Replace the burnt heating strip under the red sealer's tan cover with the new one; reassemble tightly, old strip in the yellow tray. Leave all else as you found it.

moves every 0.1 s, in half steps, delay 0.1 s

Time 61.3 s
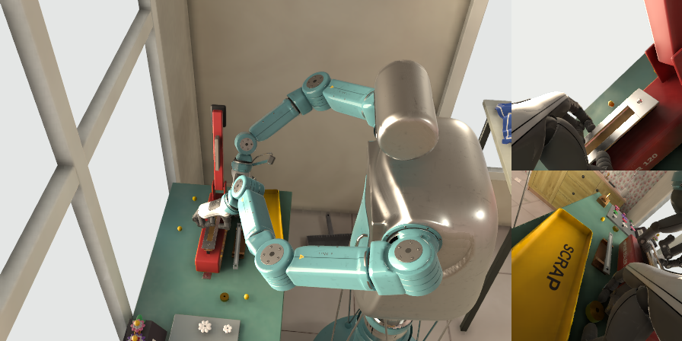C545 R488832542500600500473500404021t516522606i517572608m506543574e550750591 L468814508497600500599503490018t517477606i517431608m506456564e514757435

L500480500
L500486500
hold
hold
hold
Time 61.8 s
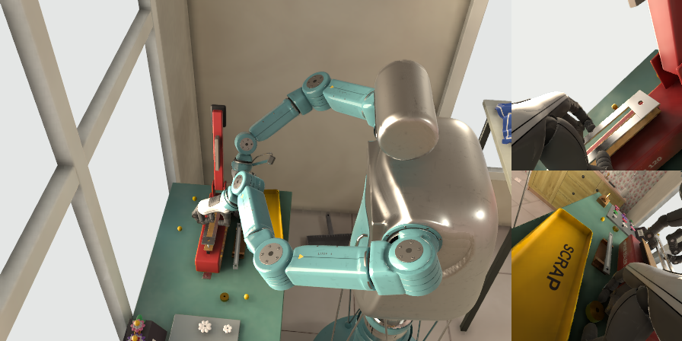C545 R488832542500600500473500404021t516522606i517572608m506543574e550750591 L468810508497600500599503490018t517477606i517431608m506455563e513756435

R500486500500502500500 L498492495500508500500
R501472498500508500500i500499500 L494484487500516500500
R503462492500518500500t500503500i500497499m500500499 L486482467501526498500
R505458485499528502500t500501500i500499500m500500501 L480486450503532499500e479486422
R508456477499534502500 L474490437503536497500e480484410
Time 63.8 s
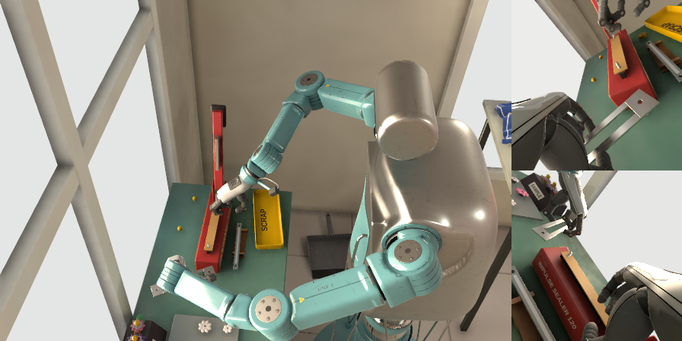C545 R479808517494600499403494477020t516523606i517571608m506543575e542747586 L450823465507600504532502405018t517477606i517431608m506455563e511757404

R456502474499536504500e460516445 L500520500499510502500
R460504475499534504500 L500508500499504502500
R472508483499526502500
R484512490500516500500
R493508495502508501500
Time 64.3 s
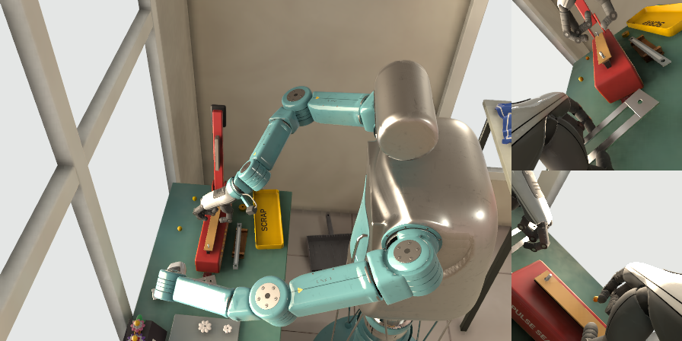C545 R469809511492600500400492505020t516523606i517571608m506543575e533751572 L450828464507600504523502403018t517477606i517431608m506455563e511759412

hold
R500500500
hold
hold
R499510502
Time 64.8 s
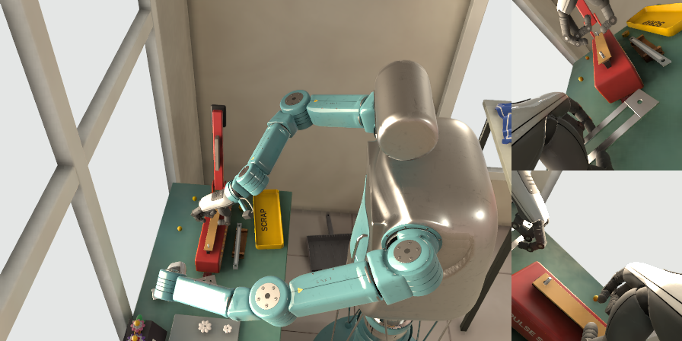C545 R468810510492600502401491510020t516523606i517571608m506543575e532752570 L450828464507600504523502403018t517477606i517431608m506455563e511759412

R499520502
R502524501
R503522499
R501514498
R500506500
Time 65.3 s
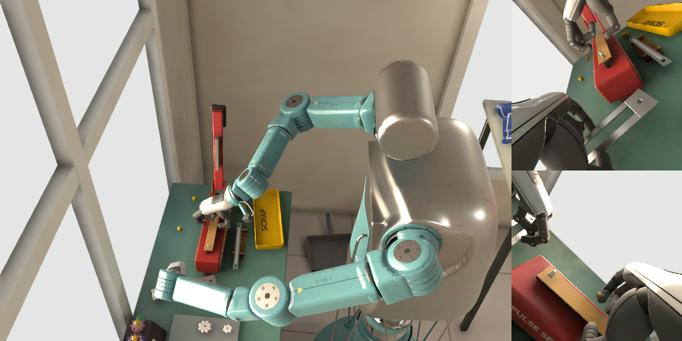C545 R468814510492600502401492510020t516523606i517571608m506543575e533755570 L450828464507600504523502403018t517477606i517431608m506455563e511759412

hold
Rt500503500i500497500
Rt501505500i501495500
Ri501495500
Ri501495500
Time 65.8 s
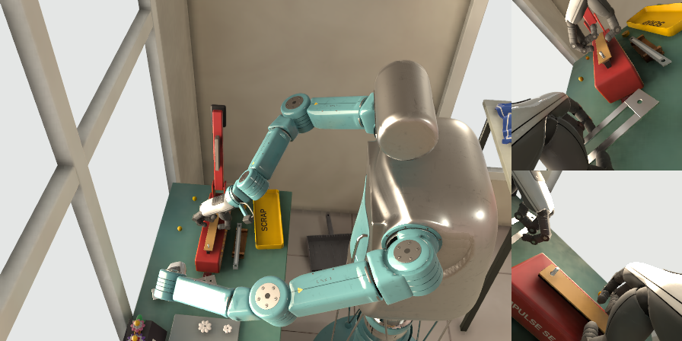C545 R468816510492600502401491510017t517525606i517569608m506543575e533755570 L450828464507600504523502403018t517477606i517431608m506455563e511759412

Ri500495500 Lt499493497
Rt500501500i500495500
Rt500498500i500499500
Rt500500499i501498499m500500498
Rt500501499m500500497
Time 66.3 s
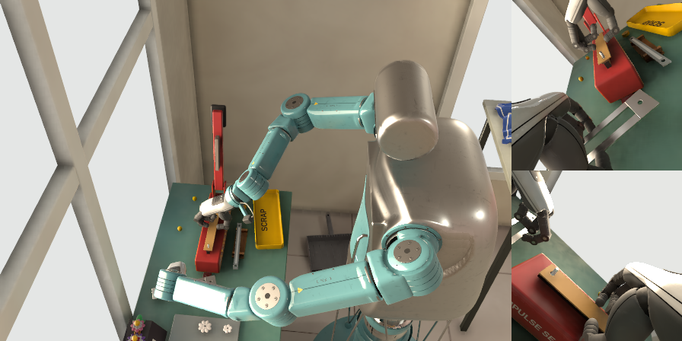C545 R468815510492600502401491510012t517527607i518563608m506543575e533755570 L450828464507600504523502403018t516476606i517431608m506455563e511759412

Rt500503500i500497499m500500497
Rt500502500m500500497
Rm500500497
Rm500500497
Rm500500497
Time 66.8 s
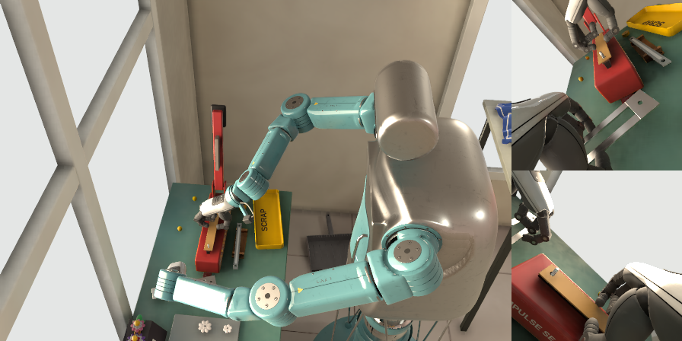C545 R468815510492600502401491510011t517528606i518563608m506543570e533755570 L450828464507600504523502403018t516476606i517431608m506455563e511759412

R500500500
R500498500
R498494499
R498490499
R500488500t500502499i501496498m500501500
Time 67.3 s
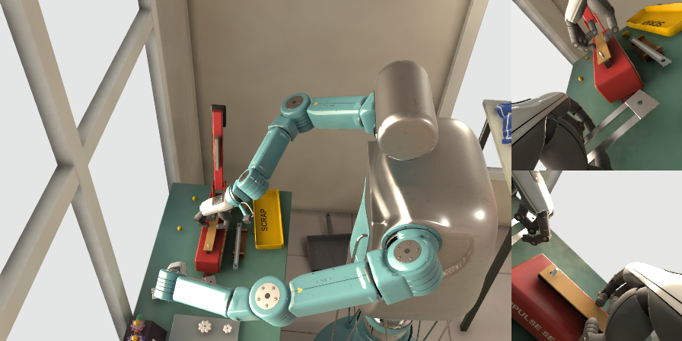C545 R468815510492600502401492510010t517528606i518563608m506543567e533755570 L450828464507600504523502403018t516476606i517431608m506455563e511759412

R500488500
R500488500
R500488500
R501486498
R501482498
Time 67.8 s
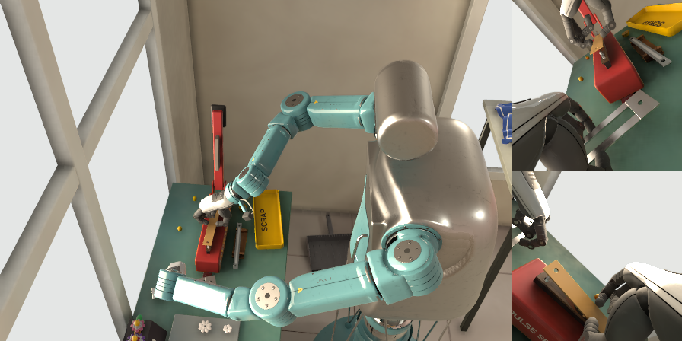C545 R468812510492600502401491510011t518528607i518563608m506544567e532753570 L450828464507600504523502403018t516476606i517431608m506455563e511759412

R500484500
R500492500
hold
hold
R501506498e498496499
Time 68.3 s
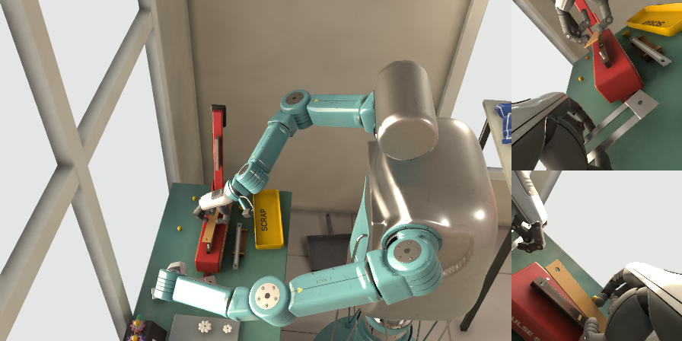C545 R468809510492600501401491510010t517528607i518563608m506544567e532752571 L450828464507600504523502403018t516476606i517431608m506455563e511759412

R501512498
R503516499
R503516499
R502510501
R500504500
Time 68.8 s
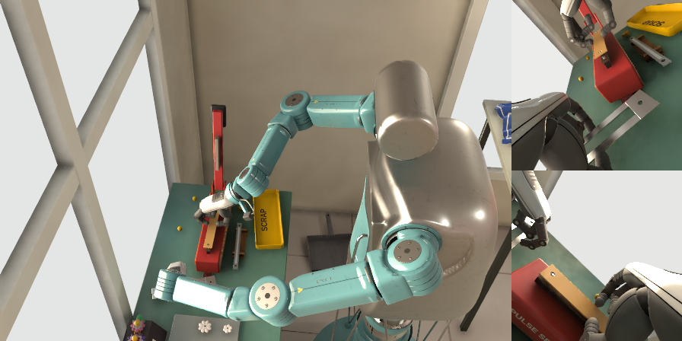C545 R468812510492600502401491510010t517528607i518563608m506544567e532753570 L450828464507600504523502403018t516476606i517431608m506455563e511759412

hold
hold
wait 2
R497498501500502500500
R497502501502502501500
R498506499
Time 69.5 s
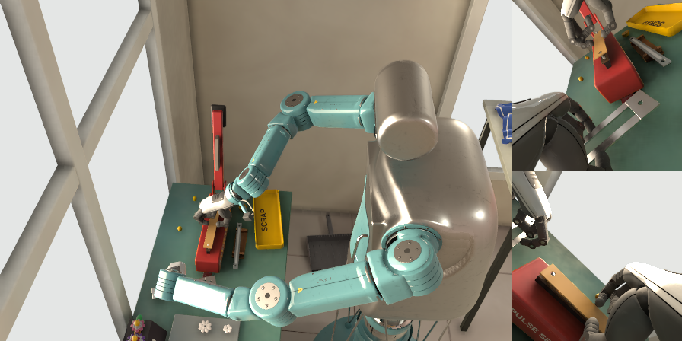C545 R468813510492600502401492510010t517528607i518563608m506544567e532753570 L450828464507600504523502403018t516476606i517431608m506455563e511759412

R498510499504500501500i500498500
R498510499504500501500
hold
hold
hold
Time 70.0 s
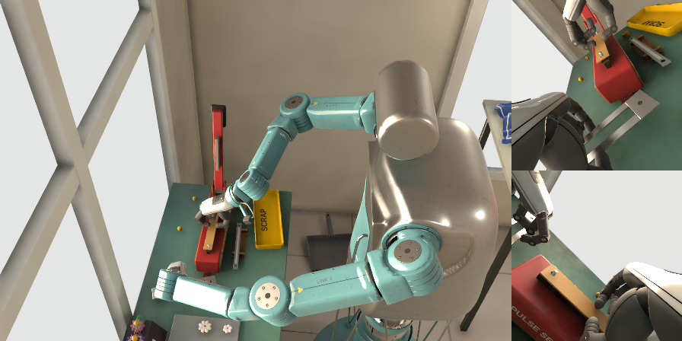C545 R468814510491599504401490510008t517529606i518559607m506544567e532754569 L450828464507600504523502403018t516476606i517431608m506455563e511759412

hold
R497498501
R497494501
R497490501
R498488499
R498488499t500503499i500499500
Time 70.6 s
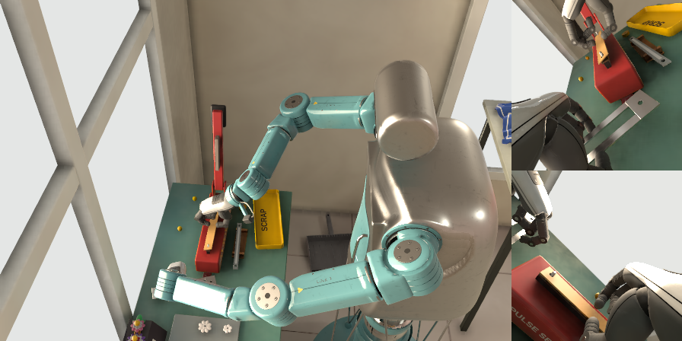C545 R468813510491599504401490510008t517529606i518559607m506544567e532754569 L450828464507600504523502403018t516476606i517431608m506455563e511759412

hold
R500492500
hold
Rt500502498
R500500500
hold
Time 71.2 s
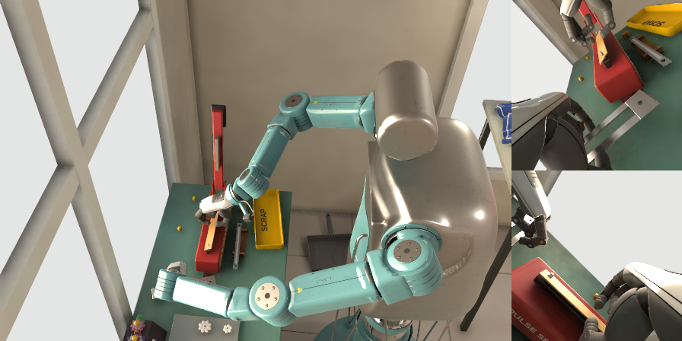C545 R468812510491599504401490510007t518530608i518559607m506544567e532753570 L450828464507600504523502403018t516476606i517431608m506455563e511759412

hold
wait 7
Lt501494498
hold
hold
hold
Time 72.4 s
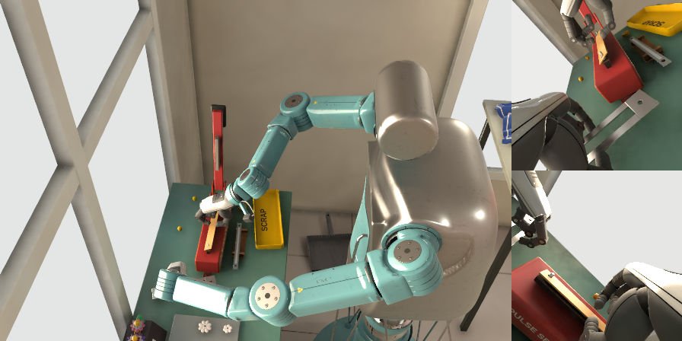C545 R468812510491599504401490510007t518530607i518559607m506544567e532753570 L450828464507600504523502403018t517476606i517431608m506455563e511759412

hold
hold
hold
hold
hold
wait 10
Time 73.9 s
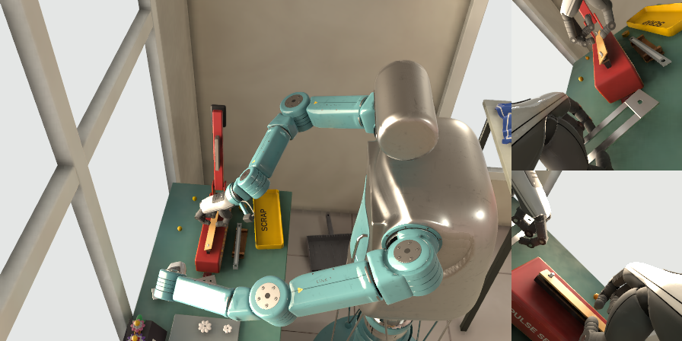C545 R468812510491599504401490510007t518530607i518559607m506544567e532753570 L450828464507600504523502403018t517476606i517431608m506455563e511759412

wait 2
R500506500498500499500t500501499i500501500
R500512500496500499500t499498499i499505500m500500502
R500516500496498499500t499494500i498511501m500501504
R498518499496498499500t499492501i498511501m500499506
R500512500m500499505
